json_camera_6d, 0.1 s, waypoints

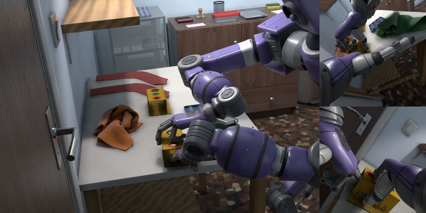R 43 124 1163, -38 85 38, -93 -33 -19, 48, tips 15 0 124, 18 36 69, 4 91 126, -12 93 122. L 95 211 1093, 7 91 41, 28 38 -88, 64, tips 123 -19 41, 21 -42 64, 4 -156 99, -18 -144 99. Base. Camera 1432, -8 -90 -43
{"right": {"position": [0.043, 0.124, 1.163], "rotation": [0.035, 0.418, -0.908, -0.925, -0.329, -0.188], "gripper": 0.048, "thumb": [0.015, 0.000, 0.124], "index": [0.018, 0.036, 0.069], "middle": [0.004, 0.091, 0.126], "ring": [-0.012, 0.093, 0.122]}, "left": {"position": [0.095, 0.211, 1.093], "rotation": [0.959, -0.176, 0.223, 0.275, 0.380, -0.883], "gripper": 0.064, "thumb": [0.123, -0.019, 0.041], "index": [0.021, -0.042, 0.064], "middle": [0.004, -0.156, 0.099], "ring": [-0.018, -0.144, 0.099]}, "base": [0.000, 0.000, 0.000]}

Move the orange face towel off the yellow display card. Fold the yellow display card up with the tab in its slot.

{"right": {"position": [0.043, 0.130, 1.165], "rotation": [0.037, 0.426, -0.904, -0.924, -0.330, -0.193], "gripper": 0.043, "thumb": [0.018, 0.002, 0.125], "index": [0.017, 0.032, 0.070], "middle": [0.004, 0.089, 0.126], "ring": [-0.012, 0.090, 0.121]}, "left": {"position": [0.098, 0.221, 1.094], "rotation": [0.957, -0.194, 0.218, 0.272, 0.328, -0.905], "gripper": 0.050, "thumb": [0.123, -0.019, 0.041], "index": [0.021, -0.042, 0.064], "middle": [0.005, -0.143, 0.112], "ring": [-0.019, -0.149, 0.093]}, "base": [0.000, 0.001, 0.000]}
